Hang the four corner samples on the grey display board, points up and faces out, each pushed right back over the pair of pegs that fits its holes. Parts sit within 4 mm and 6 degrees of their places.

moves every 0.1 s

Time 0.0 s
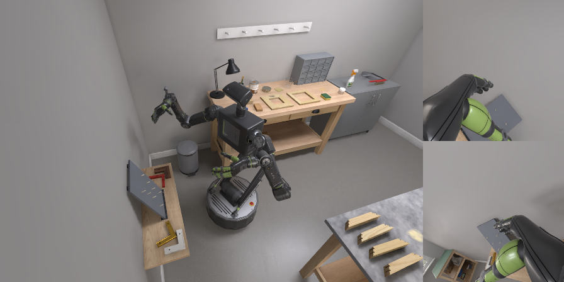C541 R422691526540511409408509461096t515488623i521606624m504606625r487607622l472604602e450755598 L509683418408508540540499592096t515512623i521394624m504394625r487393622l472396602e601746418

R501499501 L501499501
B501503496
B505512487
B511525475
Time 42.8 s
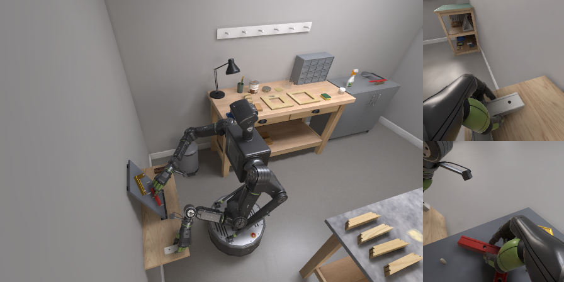C541 R417764429447564444497433426007t516531624i517560626m506545563r490543556l478541551e464745546 L451802364449585485472500596017t515475625i515429625m507457574r490460566l478461559e541784398

R500499500 Lt502486496i502514496m500500497r500500497
Lt501485496i502515496m500500497r500500497l501499497
Lm500500497r500500497
L501494501m500500497r500500497l501499498
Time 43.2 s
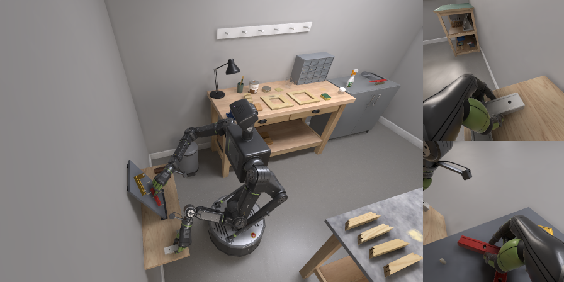C541 R417764429447564444497433426007t516531624i517560626m506545563r490543556l478541551e464745546 L451803365449585485472500596016t515474624i515431625m507457570r490460562l479460556e541784398

L501489501m500500497r500500497l500500498
L501482500
L501478500m500500497r500499497l500500498
L500480500
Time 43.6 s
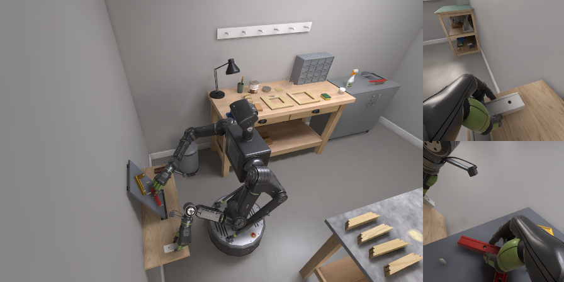C541 R417764429447564444497433426007t516531624i517560626m506545563r490543556l478541551e464745546 L451796365449585485472500596016t515474624i516431625m507457567r490460559l479460553e539783398

L500486500m500500497l500499498
L501493500
L501496501m500499498r499499499
hold
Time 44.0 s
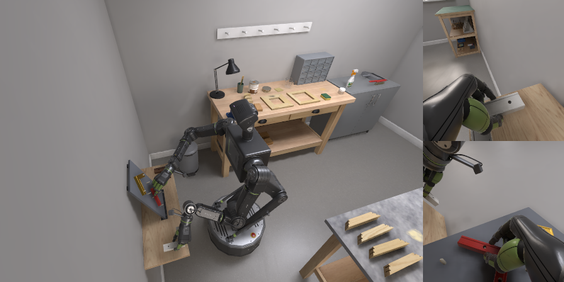C541 R417764429447564444497433426007t516531624i517560626m506545563r490543556l478541551e464745546 L450793365449585485472500596016t515474624i516431625m507456564r490459557l478459552e538783397

Lm500499499l500499499
L501499500t502485497r500499499
hold
L501499499
hold
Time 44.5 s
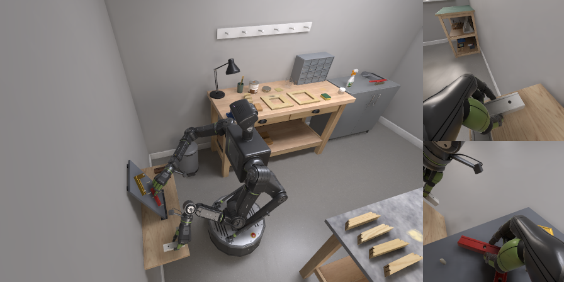C541 R417764429447564444497433426007t516531624i517560626m506545563r490543556l478541551e464745546 L450793364449585485472500596016t515474624i516431625m507455563r490458556l478458551e538783397

hold
hold
R500499500t501520493i502480492 L501497503498502500500t503480494i502519495r500499500
R498500500t501521493i503479491 L501494508496505501500t503479493i502520494
R496500499 L501491514493509501500t503478493i503521494
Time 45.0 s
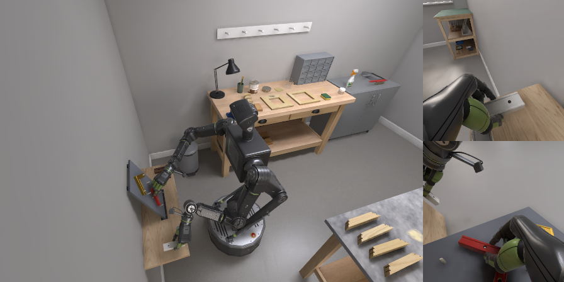C541 R416765429447564444497433426007t516531624i516560626m507545563r490543556l478541551e464745546 L450792366448584485475503597016t515474624i515431625m507455563r490457556l478458551e539783397

R494501498i504479491 L502488518491512501500
R493501497 L502486520490513501500e513501492
R493502498 L501486522489514501500e512500490
R495501498 L501487522488515501500
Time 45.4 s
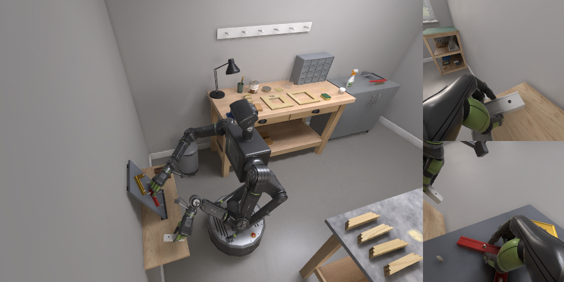C541 R413766428447564444497433426007t517531624i518559625m506545563r490543556l478541551e464745544 L451786374444581483494517598016t515474624i516431625m507455563r490457556l478458551e545784394

R495502498t500516495i500484494 L500487521489515501500
R495502499t500506499i500495499 L500488521489515501500
Rt500499500i500501500 L499488521489515501500
R497501501t500497500i501504500 L498488521489515501500
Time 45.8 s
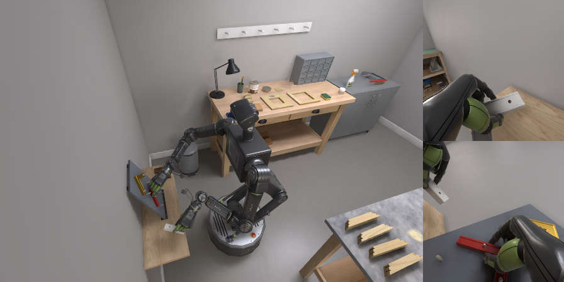C541 R413766428447564444498433426009t518529625i518560626m506545563r490543556l478541551e463745543 L451781384438577482516534593016t515474624i516431625m507455563r490457556l478458551e550783391

R501501502t499495500i501505500 L498488521489514501500
Rt498493500i499509500m500499505r500499502l500499502 L499489521489514501500e506495487
R503499501t497493500i498507500m500499506r500498506l500498505 L499489521489515501500
R505497502t496494500i497504500m500500506r500500505l500499504 L498489520488515501500
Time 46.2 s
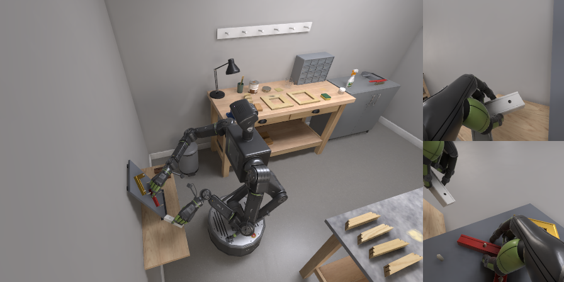C541 R413766428447564444497433426018t517524624i517569626m507544566r490541559l478540553e464745544 L449776393434573484534549580016t515474624i516431625m507455563r490457556l478458551e552781385

R508496503t497498500m500500506r500499503 L496490520488515501500
R513494505t500502500m500500505r500500502l501500502 L496491521489515501500
R518493507500501500500m500499504r500500502 L496492521489515501500
R520493511498503498500m500500502r500500502 L495492520489515501500
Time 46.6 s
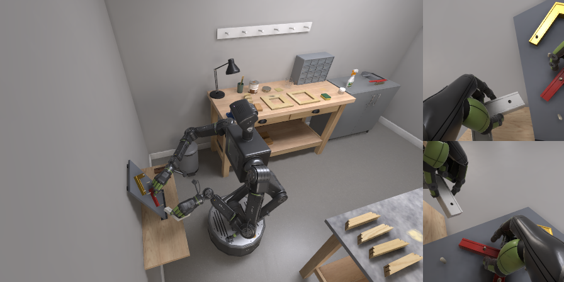C541 R418764430447564445497433426019t515523624i515570626m507544573r490541563l479540557e465745547 L447773402429570487550562561016t516474624i516431625m507455563r490457556l478458551e553779381

R518494514496506497500r500500502l500500502e511512515 L494493519489515502500e497490486
R513497518494510495500r500500502 L493494519489515502500
R508500520493513494500t500494500i500506500r500500502 L492495518489515501500
R505502522492514493500t500488500i500512500m500500501l501500501 L491495518489515501500
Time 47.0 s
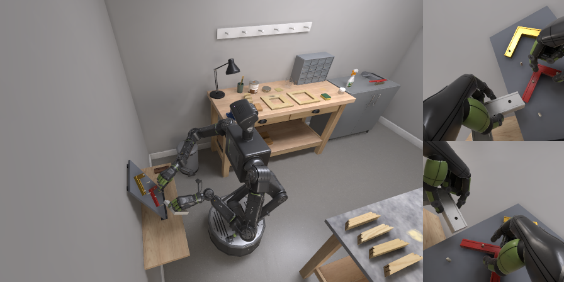C541 R424763437444563447482428433020t515523624i515571626m507544574r490541565l478540559e472754554 L444770411426566492559571537016t516474624i516431625m507455563r490457556l478458551e551775375

R504501523491515493500r500499501 L491496519489515501500
R504502523491515493500 L491496519489515501500
R504502522492515493500t500497500 L490496518489515501500
R503502521492515493500 L489498517489515501500
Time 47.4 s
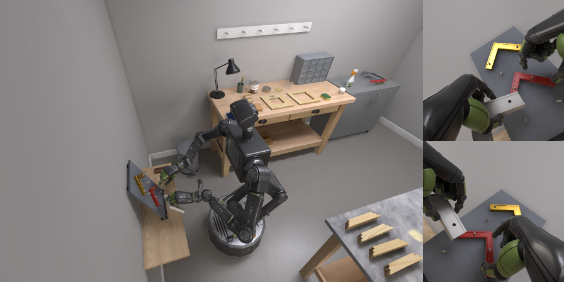C541 R425764447440563451460423449036t515512624i515581626m507544575r490540566l479539559e482765557 L439769419423564498564576510016t516474624i516431625m507455563r490457556l478458551e548771371

R503502521492515494500 L489498517489515501500e486485489
R503503521492515494500 L488499518488515501500e484484490
R502503521491515493500e519515498 L488499518488515501500e483485492
R501503520491515493500e517514496 L487499518489515501500e482485493
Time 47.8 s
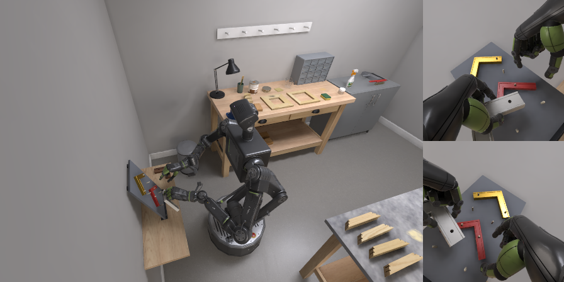C541 R426766457436564457443423471037t515511624i515582626m507544575r490540566l479539559e492772557 L434769427422563504562577482016t516474624i516431625m507455563r490457556l478458551e541765368

R501503520492515493500e517513495 L487499517489515501500e481483493
R501504520492515493500e517513493 L487500517489514501500e479481494
R500504520492515493500e516512493 L487500517489514501500e478480496
R499504520492515493500e514511491 L486500517490514500500
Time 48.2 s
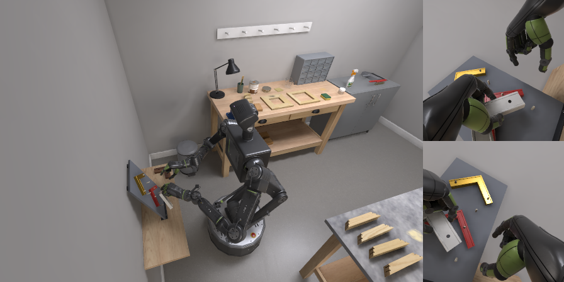C541 R426768466434565463431428495037t515511624i515582626m507544575r490540566l479539559e499778554 L428770435423563510554573457016t516474624i516431625m507455563r490457556l478458551e532757365

R498504520492515493500e513510490 L487500515490513500500
R498505520491515493500e512510489 L491500511492510501500
R497505520491515493500e510508489 L495499506495507501500
R497505519492515493500 L499499504
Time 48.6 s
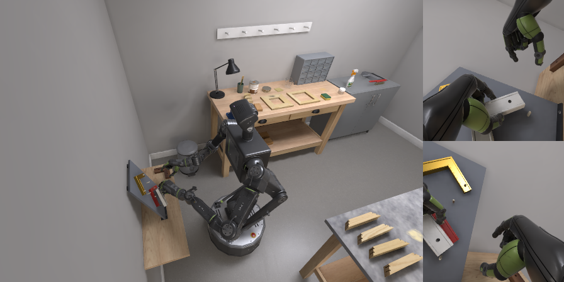C541 R424770475434568469425436520037t515511624i515582626m507544575r490540566l479539559e505782550 L423771439424564514545567441016t516474624i516431625m507455563r490457556l478458551e524750365

R496505519492515493500
R495506519492515493500
R494507519492515493500
R493507518492515493500
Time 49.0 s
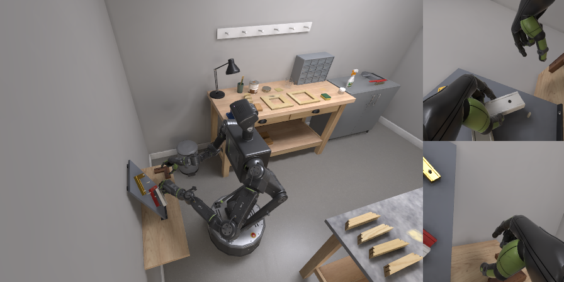C541 R422773483435571475426449544037t515511624i515582626m507544575r490540566l479539559e508785544 L423770440424564515545567441016t516474624i516431625m507455563r490457556l478458551e524750365

R492507518492515493500
R492506518492515493500e497502485
R492507518492515492500e496501485
R491507518492515492500e496500484
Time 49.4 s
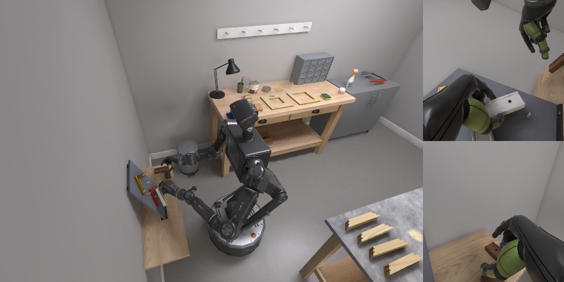C541 R418777491438576479434464566037t515511624i515582626m507544575r490540566l479539559e508786538 L423771440424564515545567441016t516474624i516431625m507455563r490457556l478458551e524750365

R491508518492515493500e494499486
R490508518491515493500e487496493
R490508518491515493500e485495495
R490508518492515493500e487496491
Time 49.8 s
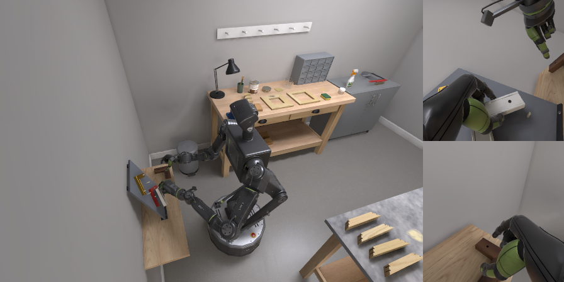C541 R414781499442580482448480583037t515511624i515582626m507544575r490540566l479539559e503785534 L423771440424564515545567441016t516474624i516431625m507455563r490457556l478458551e524750365

R490508518492515493500e490496487
R490507517492514493500
R490507516493513494500 Lt500479494
R493505512495510495500
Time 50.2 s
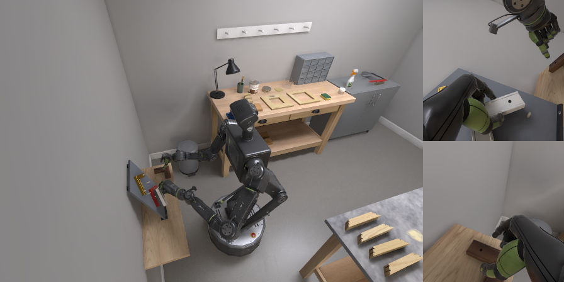C541 R409785507447583484466496594037t515511624i515582626m507544575r490540566l479539559e499783529 L423770440424564515545567441016t516474624i516431625m507455563r490457556l478458551e524750365

R496503507497506497500
R498501503498503499500
R500500502
hold
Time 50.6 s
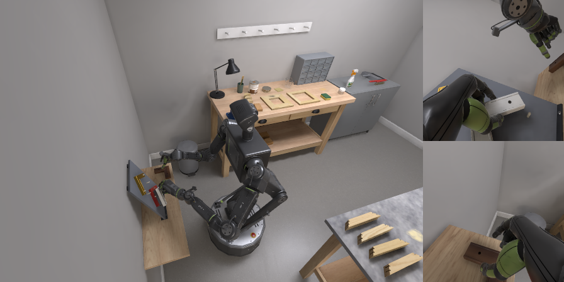C541 R408786509448584485471500596037t515511624i515582626m507544575r490540566l479539559e498783527 L423770440424564515545567441016t515474624i516431625m507455563r490457556l478458551e524750365

hold
R498504500 L501503502
R496511499 L502508503t502479494
R494518498e497499506 L504514505500501500500
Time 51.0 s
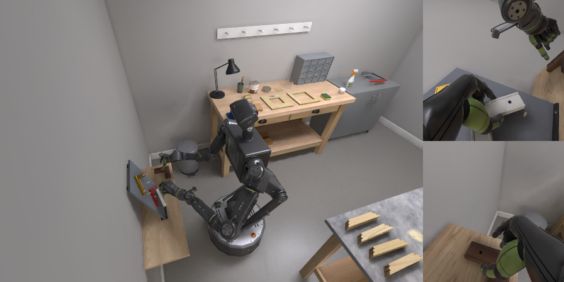C541 R406790508448584485471500596037t515511624i515582626m507544575r490540566l479539559e498783527 L424773441424564515545567441016t515474624i516431625m507455563r490457556l478458551e524751366

R493522498t500506500i500495500e494497512 L505517506
R494520499500500500500e494497513 L504518506
R498517500i500495500e496497512 L502516505
R500512500t500504500i500495500e498498508 L499511503
